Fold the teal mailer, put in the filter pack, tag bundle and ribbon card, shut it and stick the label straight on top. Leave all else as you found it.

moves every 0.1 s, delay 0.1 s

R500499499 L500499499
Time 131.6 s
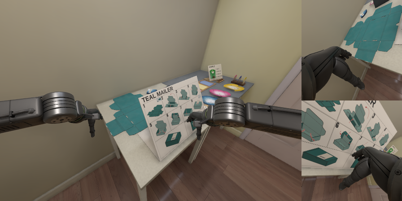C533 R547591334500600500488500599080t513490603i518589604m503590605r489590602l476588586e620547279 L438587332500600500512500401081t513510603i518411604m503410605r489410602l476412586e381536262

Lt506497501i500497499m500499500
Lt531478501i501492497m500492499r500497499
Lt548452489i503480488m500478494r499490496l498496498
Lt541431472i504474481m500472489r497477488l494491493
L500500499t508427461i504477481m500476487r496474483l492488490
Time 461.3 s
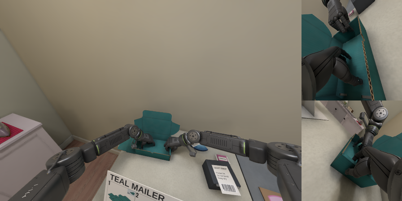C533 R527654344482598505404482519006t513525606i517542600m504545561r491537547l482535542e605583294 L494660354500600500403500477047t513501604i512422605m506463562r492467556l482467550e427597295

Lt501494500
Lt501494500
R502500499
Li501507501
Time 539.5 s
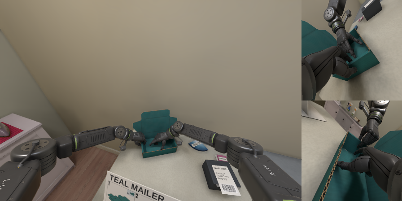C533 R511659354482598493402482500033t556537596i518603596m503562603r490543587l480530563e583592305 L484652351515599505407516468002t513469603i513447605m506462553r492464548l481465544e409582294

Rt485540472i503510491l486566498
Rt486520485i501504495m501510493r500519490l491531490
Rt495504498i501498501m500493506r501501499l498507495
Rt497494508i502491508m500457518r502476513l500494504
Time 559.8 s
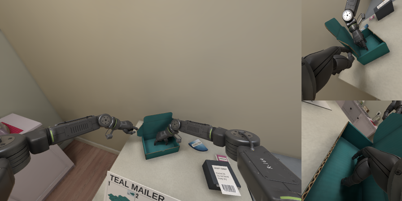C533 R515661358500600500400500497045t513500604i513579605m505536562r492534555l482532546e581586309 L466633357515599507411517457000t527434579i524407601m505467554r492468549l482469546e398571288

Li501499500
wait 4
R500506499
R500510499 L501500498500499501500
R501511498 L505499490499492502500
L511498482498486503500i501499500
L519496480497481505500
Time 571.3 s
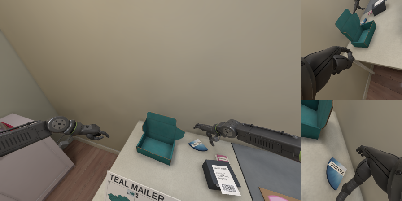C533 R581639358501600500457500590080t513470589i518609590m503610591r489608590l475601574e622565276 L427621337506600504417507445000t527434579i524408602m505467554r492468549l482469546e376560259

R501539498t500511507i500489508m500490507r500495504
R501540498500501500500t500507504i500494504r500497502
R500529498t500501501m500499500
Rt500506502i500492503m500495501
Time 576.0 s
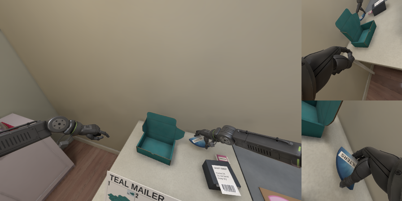C533 R579645354501600500464501593079t512494604i518587605m503586606r489586602l477581589e622568275 L427621337506600504417507445000t527434579i524408602m505467554r492468549l482469546e376560259

R463483462500520500500 L500499498
R460481462501522501500e501499498
R457483466501522501500e496503509
R454486471501520501500e490506521
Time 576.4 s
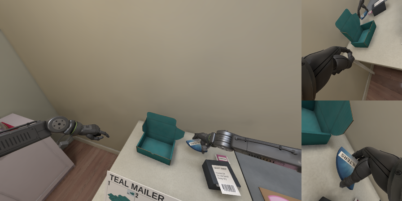C533 R569641344501600500482501598079t512494604i518587605m503586606r489586602l477581589e623568273 L427621337506600504417507445000t527434579i524408602m505467554r492468549l482469546e376560259

R448490480500518500500
R443493489500517500500
R441497501499516500500e459519558
R440500509499516501500e449500567
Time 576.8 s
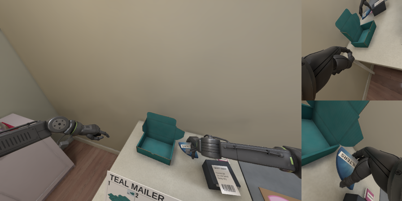C533 R552637336501600500505500600079t512494604i518587605m503586606r489586602l477581589e617571282 L427621338506600504417507445000t527434579i524408602m505467554r492468549l482469546e376560259

R442502516499516501500e433475574
R444502521500516500500e425458571
R447504525501515499500e422464558
R450507525501513499500e424476543
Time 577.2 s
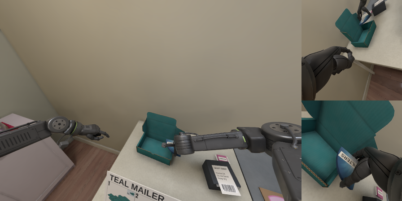C533 R532638340499600499524501597079t512494604i518587605m503586606r489586602l477581589e597567305 L427621337506600504417507445000t527434579i524408602m505467554r492468549l482469546e376560259

R463507517e445488526
R480504509500504500500e468493513
hold
hold
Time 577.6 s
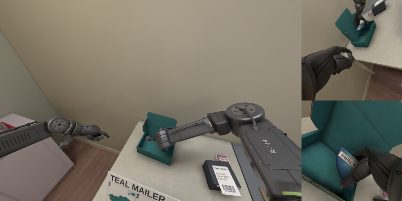C533 R518640347501600500535500594079t512494604i518587605m503586606r489586602l477581589e577561316 L427621337506600504417507445000t527434579i524408602m505467554r492468549l482469546e377560258

hold
hold
hold
R501500499
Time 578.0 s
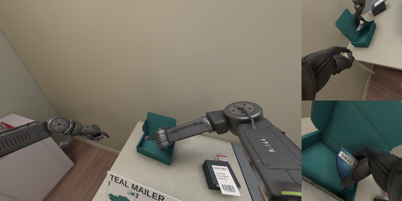C533 R518640347501600500535500593079t512494604i518587605m503586606r489586602l477581589e576560317 L427621337506600504417507445000t527434579i524408602m505467554r492468549l482469546e376560259

R502500499r501498500
hold
R502499499
hold
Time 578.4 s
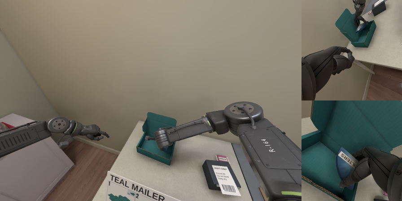C533 R518640347500600500535500594079t512494604i518587605m503586606r490585602l477581589e576560316 L427621337506600504417507445000t527434579i524408602m505467554r492468549l482469546e376560259

hold
hold
R501517498e491503503
R501534498501501500500e486512504
R501546498e484521504
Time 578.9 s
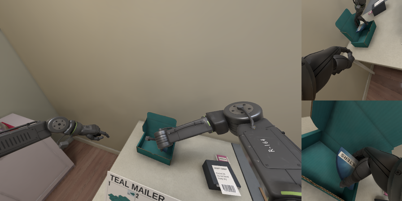C533 R518643347500600500535500593079t512494604i518587605m503586606r490585602l477581589e576560317 L427621337506600504417507445000t527434579i524408602m505467554r492468549l482469546e376560259

R501545498e486526502
R501538498e489523501
R501527498
R501514499
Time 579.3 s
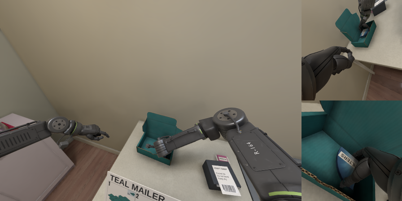C533 R518658347501600500536500593079t512494604i518587605m503586606r490585602l477581589e571568317 L427621337506600504417507445000t527434579i524408602m505467554r492468549l482469546e376560258

R501505499
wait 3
Rt500503501i500499500m500499500
Rt501500500i500501500m500500501r500500501l500501500
Rt500499500m500501500r500501500
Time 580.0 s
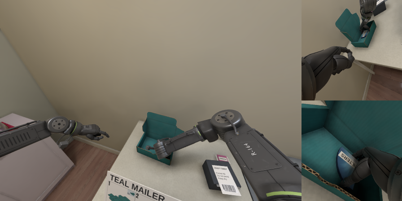C533 R518660347501600500536499593080t512494604i518587605m503586606r490585602l477581589e570570317 L427621337506600504417507445000t527434579i524408602m505467554r492468549l482469546e376560258

Ri500502499m500502500r500502500l500502499
Rt500499500i500503499m500503500r500503499l500502499
Rt500499499i500504498m500503499r500504500l500503499
Rt500498499i500507496r500504500
Ri500503498r500502500
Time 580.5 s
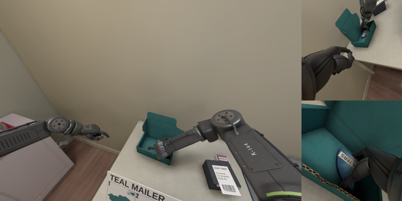C533 R518660347501600500536499593080t513490603i518589604m503589605r490590602l477584588e570570317 L427621337506600504417507445000t527434579i524408602m505467554r492468549l482469546e376560258

Rt500498500i500501500m500501500r500501499l500504498
Rm500501500
Rl500505497
hold
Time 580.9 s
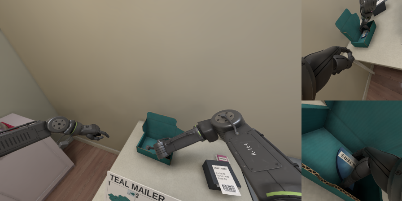C533 R518660347501600500536499593080t513488603i518590604m503590605r490591601l477588586e570570317 L427621337506600504417507445000t527434579i524408602m505467554r492468549l482469546e376560258

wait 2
Rm500501500
hold
R501494499
R501484499
R501468499500497500500
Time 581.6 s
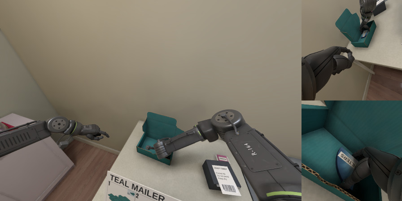C533 R518659347501600500536499593080t513488603i518590604m503591605r490591601l477588585e570570317 L427621337506600504417507445000t527434579i524408602m505467554r492468549l482469546e376560258

R500452499500491500500e517466498
R501450497500485500500e521462495 Le501499503
R503463495500480500500e524468493
R505478492499477500500e524480491
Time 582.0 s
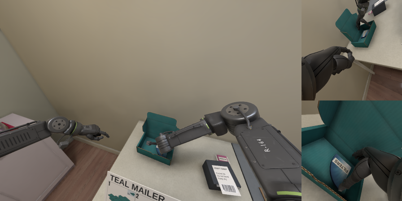C533 R518645346500600501526499597080t513488603i518590604m503591605r490591601l477588585e575561317 L427621337506600504417507445000t527434579i524408602m505467554r492468549l482469546e376560258

R506487492499476500500
R507489492499476500500e529495487
R507490492500476501500e532505484
R507490491500476501500e534506482
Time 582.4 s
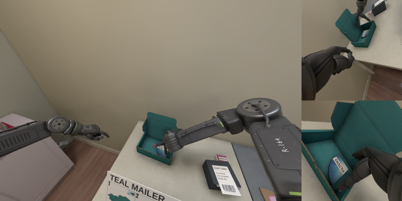C533 R520640344501600500498500600080t513488603i518590604m503591605r490591601l477588585e583555314 L427621337506600504417507445000t527434579i524408602m505467554r492468549l482469546e376560259

R507490491500476501500e531503482
R508491492500476500500e530504481
R510493492500476500500
R513495492500476500500
